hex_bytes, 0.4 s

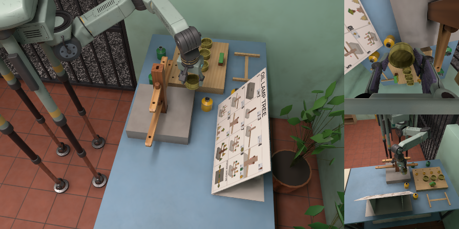R 53 835 759, 10 98 19, -91 1 41, 58. Base. Camera 1033, -3 82 58, 100 4 0

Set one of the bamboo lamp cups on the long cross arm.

BB47CB51180080080088A800800800
